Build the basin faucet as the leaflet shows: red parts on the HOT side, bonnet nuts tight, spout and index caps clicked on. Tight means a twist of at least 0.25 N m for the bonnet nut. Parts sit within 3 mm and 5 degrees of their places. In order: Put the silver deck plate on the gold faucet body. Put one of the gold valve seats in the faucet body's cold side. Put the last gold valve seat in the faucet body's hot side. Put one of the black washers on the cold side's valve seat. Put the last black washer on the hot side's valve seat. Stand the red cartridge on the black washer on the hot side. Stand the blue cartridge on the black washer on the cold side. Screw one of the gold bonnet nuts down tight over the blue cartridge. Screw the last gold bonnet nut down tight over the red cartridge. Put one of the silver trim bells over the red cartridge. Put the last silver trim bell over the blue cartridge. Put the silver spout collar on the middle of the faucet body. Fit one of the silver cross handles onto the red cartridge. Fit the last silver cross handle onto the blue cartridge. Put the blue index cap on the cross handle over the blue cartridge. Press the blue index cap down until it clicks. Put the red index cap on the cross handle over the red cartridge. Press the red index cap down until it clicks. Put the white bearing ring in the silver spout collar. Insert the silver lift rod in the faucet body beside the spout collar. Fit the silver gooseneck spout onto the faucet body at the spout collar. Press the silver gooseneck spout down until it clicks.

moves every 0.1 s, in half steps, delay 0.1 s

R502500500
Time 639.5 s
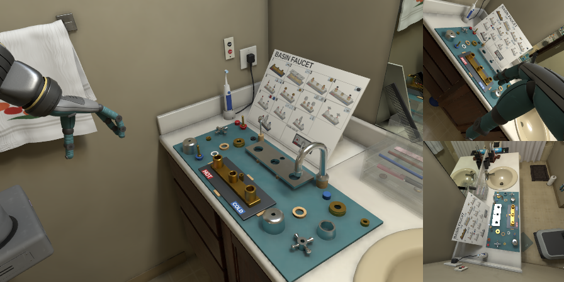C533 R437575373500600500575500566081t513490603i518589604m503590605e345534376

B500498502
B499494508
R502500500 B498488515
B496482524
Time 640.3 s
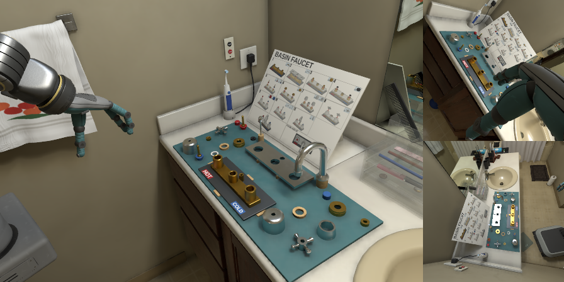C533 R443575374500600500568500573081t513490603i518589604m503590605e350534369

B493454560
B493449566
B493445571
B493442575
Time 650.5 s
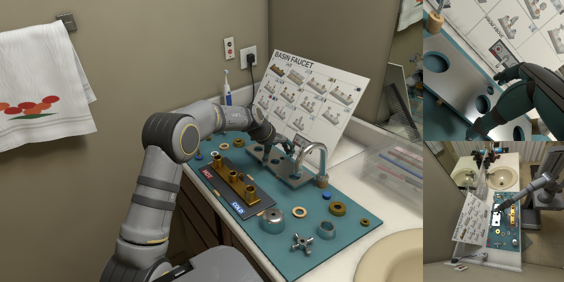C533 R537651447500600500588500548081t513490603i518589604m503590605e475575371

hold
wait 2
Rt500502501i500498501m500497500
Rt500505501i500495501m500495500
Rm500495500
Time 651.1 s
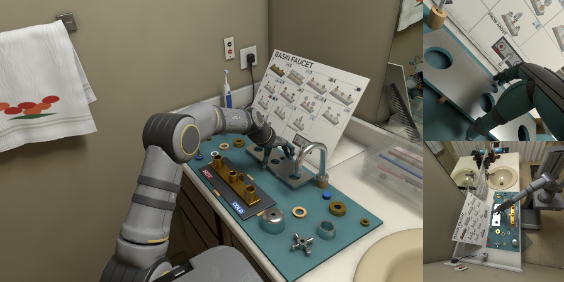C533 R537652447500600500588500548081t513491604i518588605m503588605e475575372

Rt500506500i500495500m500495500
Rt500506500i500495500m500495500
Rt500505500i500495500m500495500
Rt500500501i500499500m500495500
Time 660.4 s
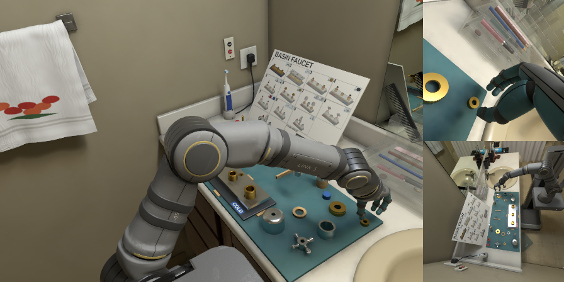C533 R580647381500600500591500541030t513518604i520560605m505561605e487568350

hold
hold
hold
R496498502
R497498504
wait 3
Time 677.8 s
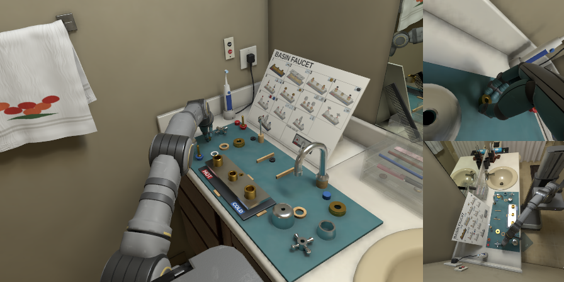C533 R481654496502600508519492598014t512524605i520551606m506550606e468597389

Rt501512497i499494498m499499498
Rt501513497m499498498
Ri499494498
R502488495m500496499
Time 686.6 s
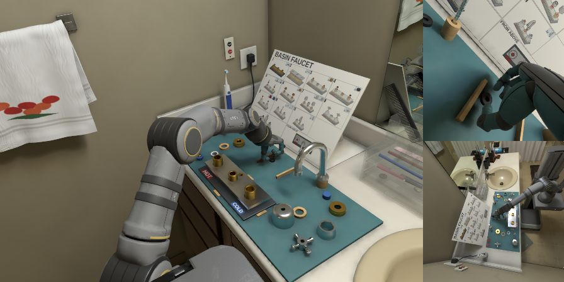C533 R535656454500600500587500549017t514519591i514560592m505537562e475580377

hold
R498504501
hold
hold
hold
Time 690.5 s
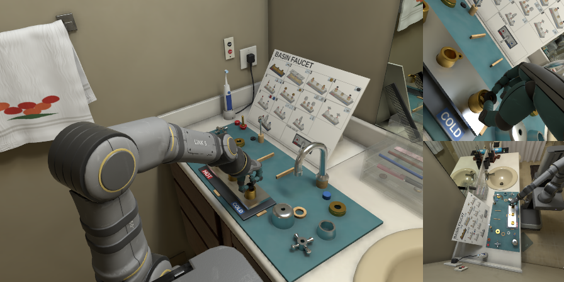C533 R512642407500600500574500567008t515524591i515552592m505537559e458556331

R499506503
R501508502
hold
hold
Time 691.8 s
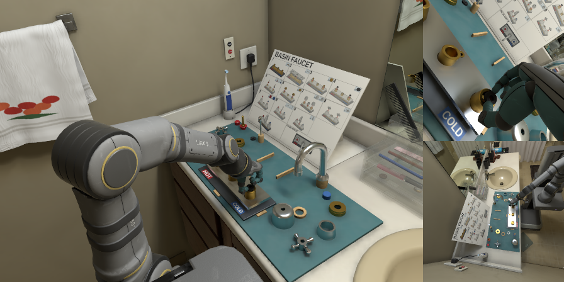C533 R512644407498600499574502567011t514522591i515553592m505537559e458556332

Rt499500500m500500502
hold
Rt500501500m500500502
hold
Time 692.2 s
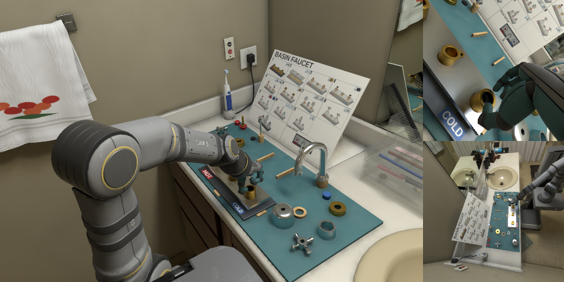C533 R512644407498600499574502567014t514521591i514558592m505536562e458556332

hold
R498484501m500500501
R498472501
R499470503
hold
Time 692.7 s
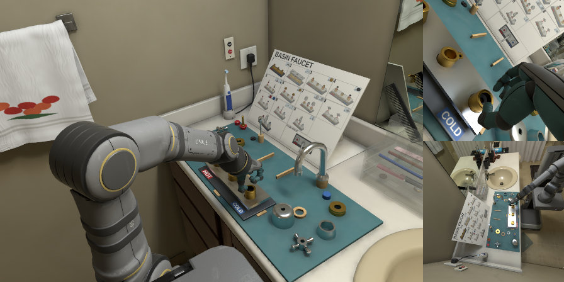C533 R512641407498600499574502567014t514521591i514558592m505536562e458556331

hold
hold
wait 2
Rt503501501i500503501m500500501
Rt521512502i500515506m499499512
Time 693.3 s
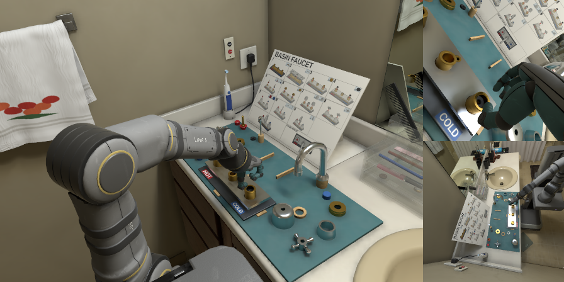C533 R512640407498600499574502567014t514521591i514558592m505536563e458556330

Rt536528496i501536505m498524538
Rt537542484i505551493m498569537
Rt520549473i508542487m499586512
Rt499543472i507525485m500565488
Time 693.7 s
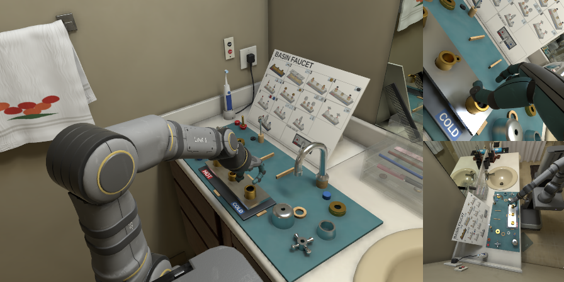C533 R512640407498600499574502567020t549544589i515594598m503559602e458556330

Rt490527482m501528484
Rt490512492i502505495m501509492
Rt493503500m500506494
R500492513500496500500t496501501m500505495
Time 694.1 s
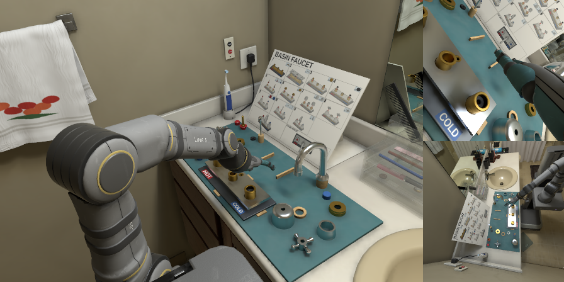C533 R512640407498600499574502567023t550586562i522619583m504624591e458556330

R502480533500490500500
R506482567499480498500
R509498602499468498500
R510518630501456497500
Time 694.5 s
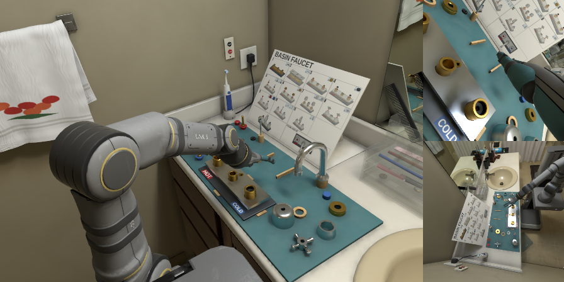C533 R512638411498600499571502570025t547587563i522621581m504629586e459556332

R510534646502448499500
R513540652504444498500e565542617
R513544652504442498500
R513544652504442500500
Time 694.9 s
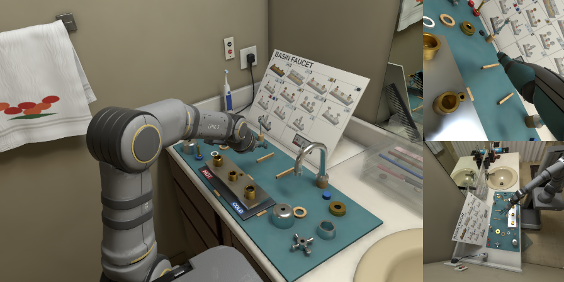C533 R514641431499600498552502585025t547587563i522621582m504629586e464560349

R511544653504444500500
R510540642504452500500
R508536622504462500500
R507526589503474501500
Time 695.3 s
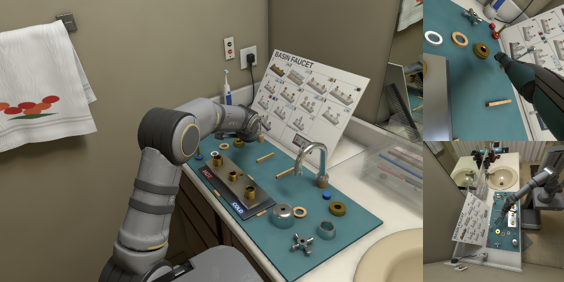C533 R516648454500600499525501597025t547587563i522621582m504629586e477571365

R504516554
hold
hold
R499500503
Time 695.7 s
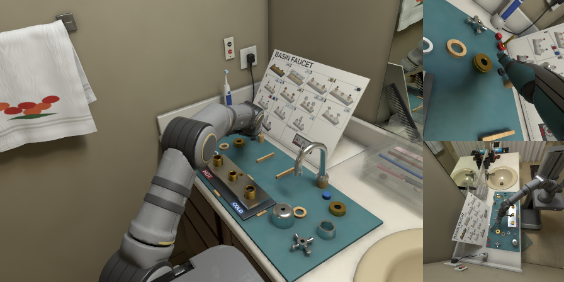C533 R517651465500600499514501599025t547587563i522621582m504629586e482580373

hold
hold
R500514509
R501528515
R502536517
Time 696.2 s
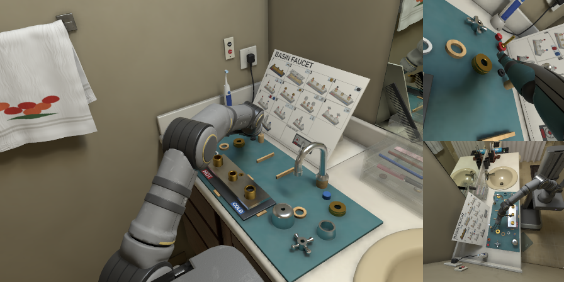C533 R517652466500600500514500599025t547587563i522621582m504629586e482581373

R501536511
R500530504
R499522503
R500516500
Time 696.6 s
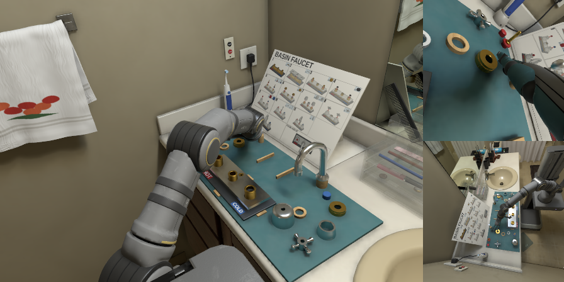C533 R517657468500600500514500599025t547587563i522621582m504629586e483584375

R499512498
R500506491
R500504484
R502502470
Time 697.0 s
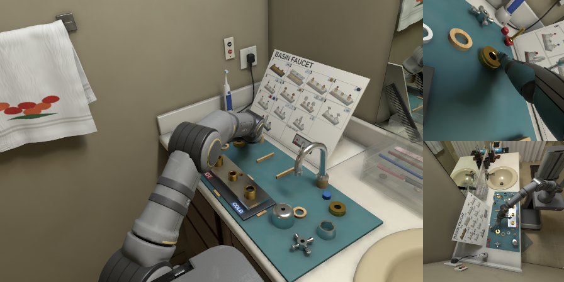C533 R517659468500600500514500599026t547587563i522621582m504629585e484585376

R501500459
R499500451m500499502
R492500447m500498503
R490500447
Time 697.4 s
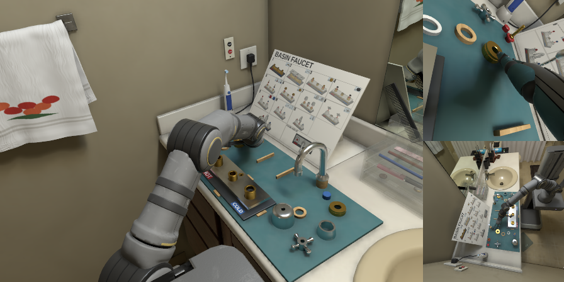C533 R517659462500600500514500599026t547587563i522621582m504630584e484581372

R486500448m500499501
R485500456
R486498465
R491490478m500498502
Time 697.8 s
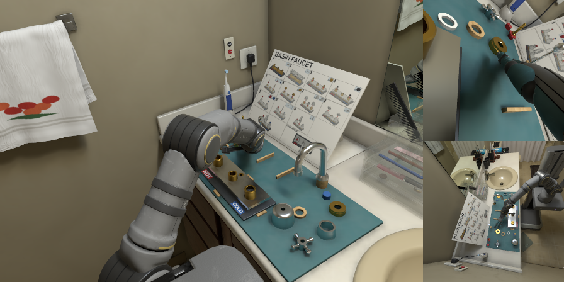C533 R516659455500600500514500599026t547587563i522621582m504630584e484576366

R495478487
R497462495m500498502
R497450499m499500500
R498442501m500501499
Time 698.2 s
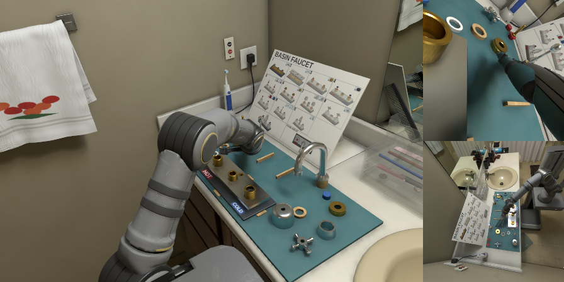C533 R515656452500600500514500599025t547587563i522621582m504628587e482572363

R500440500
R500454500
hold
hold
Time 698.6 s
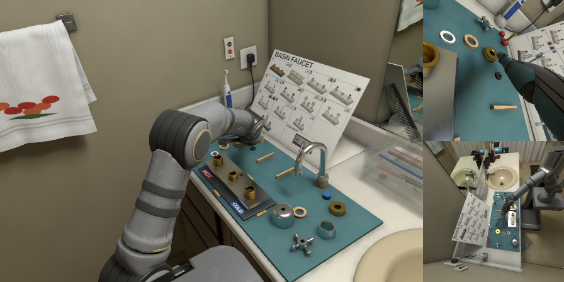C533 R515649451500600500514500599025t547587563i522621582m504629586e480570362

hold
hold
hold
Rt503499500i500499501m500499501
Rt516484509i497492508m499484512
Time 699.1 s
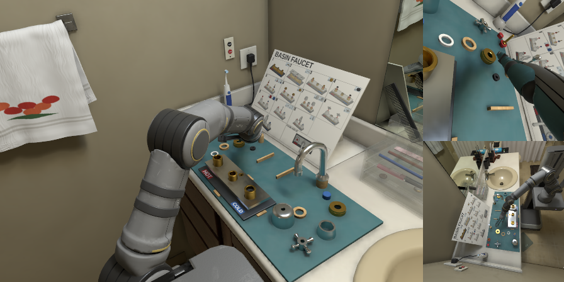C533 R515647452500600500514500599025t547587563i522621582m504629586e480570362

Rt518460525i493481516m499440518
Rt500436537i492474519m501415491
Rt464423534i494476514m502430466
Rt450437519m503467463
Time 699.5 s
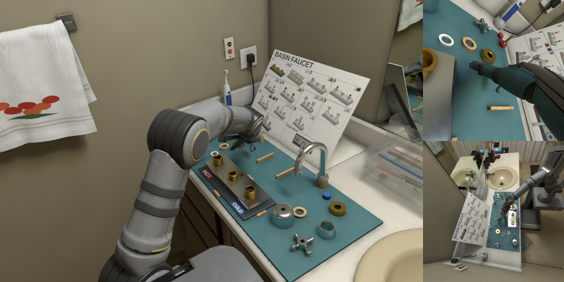C533 R515647451500600500514500599024t561541593i515600599m503554595e480570362

Rt464462504m501492481
Rt484482497m500498494
Rt491493498m500500495
hold
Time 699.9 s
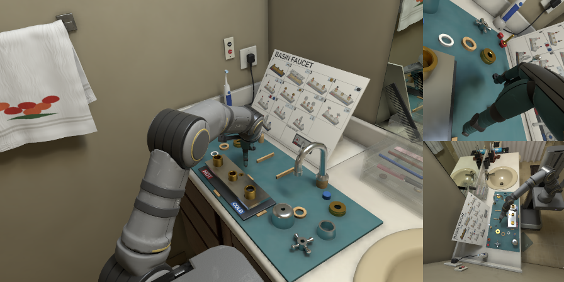C533 R515647451500600500514500599058t518491604i513585605m505536566e480570362

R500498504t496506501i500498500
R505486522500502500500t499510499i500493496
R511476546500508500500t499512494i499490490
R523486581500516500500t500513488i500491488
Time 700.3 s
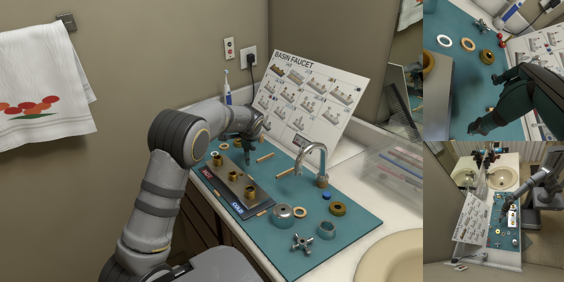C533 R515646453500600500514500599048t513497604i513578605m505537562e480570362

R530506607500522500500t500511488i500491489
R531520610502522499500t501511492i501490494
R524524596502518499500t501511496i501490497
R515518562t500505499i500499499
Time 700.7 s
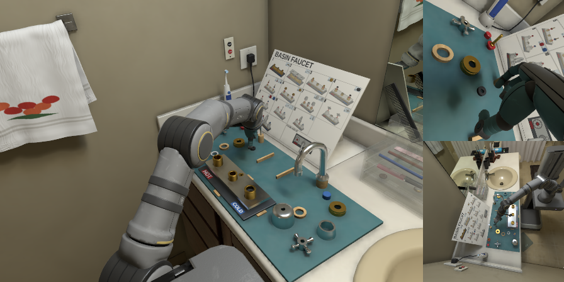C533 R520646468499600500524501597027t514512591i513565592m505537562e480579373

R507510535t500502499i500499499m500500499
Rt499499500i500498500m500499500
Rt500501500i500496500
Rt500503500m500500501
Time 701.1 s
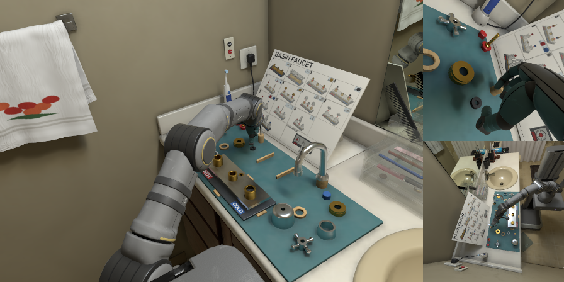C533 R521648474500600500528500596021t513516591i514562591m505537562e481587379

Rt500501500m500500499
R499502498t500501500m500501500
R499514498i500498500
R499530498499500498500m500500499
R498544501t500501500i500499500m500499500
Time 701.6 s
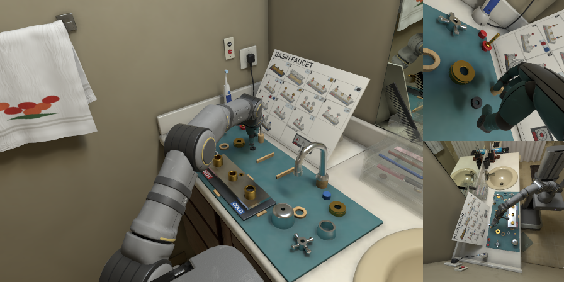C533 R521649473500600500528500596018t513518591i514559591m505537562e481587379

R498550501t501501500i500501500
R498544501m500500501
R500534500
R500520500
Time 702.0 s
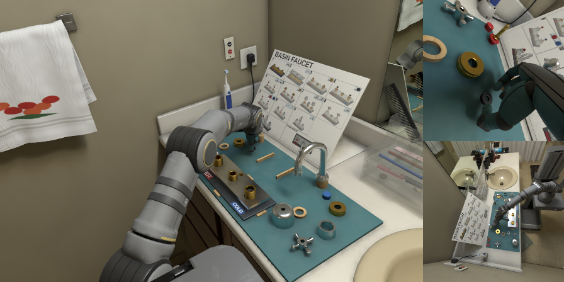C533 R521657474501600500528500596017t514519591i514560591m505536562e482589380

hold
hold
hold
hold
Rt500503500i500497500
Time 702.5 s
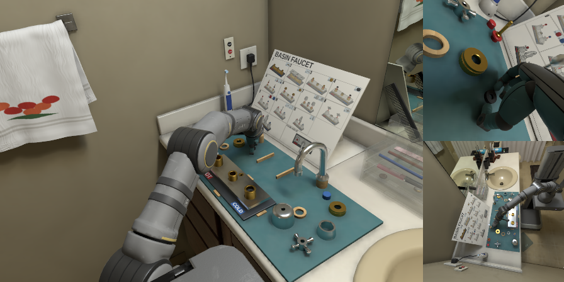C533 R521658473501600500528500596017t514519591i514560591m505537562e482590380

Rt500505500i500495500
hold
Ri500495500
Rt500502500i500495500
Rt500502500i500495500
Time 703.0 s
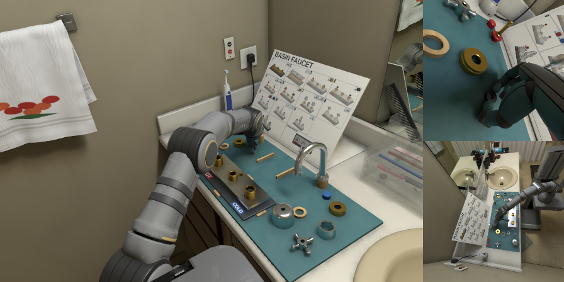C533 R521658473501600500528500596009t514524591i515554592m505537562e482590380

Rt500500499i500499500
Rt500499499i500499499m500500499
Rm500500498
Rt500501499i500498499m500500498
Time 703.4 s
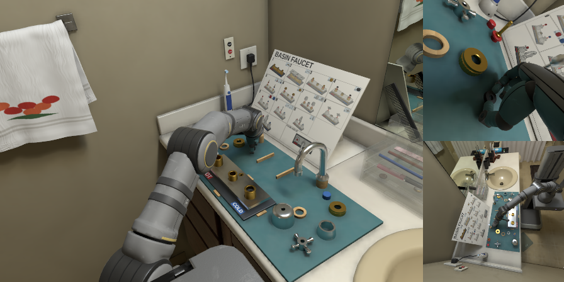C533 R521658473501600500528500596009t514523590i515552592m505537562e482590380

R497492499m500500498
R490472494
R479450482m500500499
R453434459
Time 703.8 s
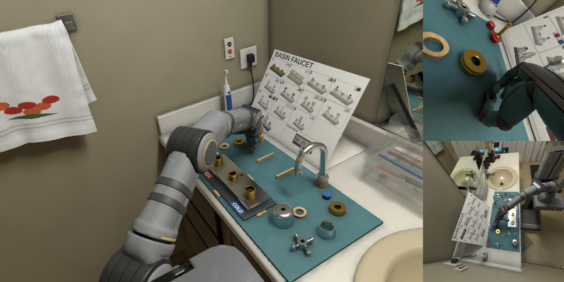C533 R520656473501600500528500596008t514524590i515552591m505537560e481589380

R428428436
R407434418
R394442407
R389452403
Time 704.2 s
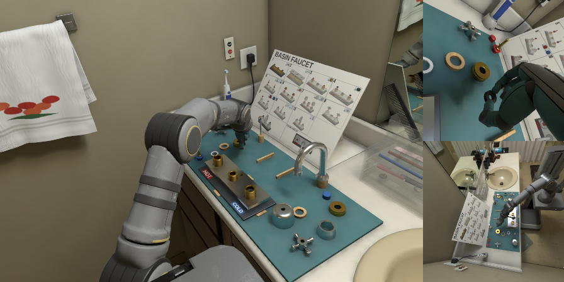C533 R510646464501600501528499596008t514524590i515552591m505537559e475576372

R392462403498502501500
R409484419
R431504439
R458512463
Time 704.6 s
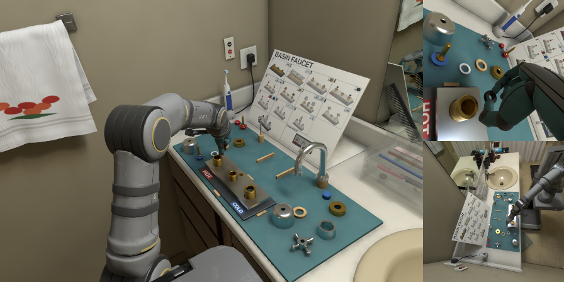C533 R494641450501600501528499596008t514524590i515552591m505537559e465563358

hold
hold
hold
hold
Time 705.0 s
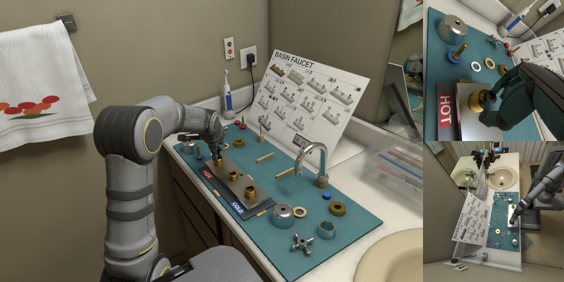C533 R491642447501600500529500596008t514524590i515552591m505537559e462561354

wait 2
R500502500502500499500
R500506500
R500510500
R499510503
hold
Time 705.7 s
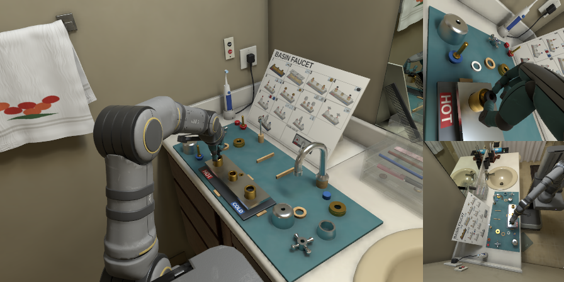C533 R491643447501600501528499596008t514524590i515552591m505537559e462561354

hold
hold
hold
Ri500499500
Ri500499500
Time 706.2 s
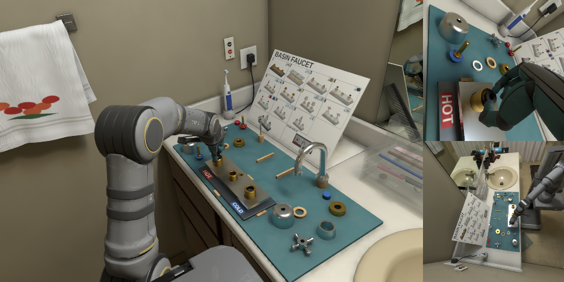C533 R491644447501600501528499596008t514524590i515552591m505537559e462562355

Rt500499500i500501500
Rt500498500i500502500
Rt500497501i500503500
Rt500497500
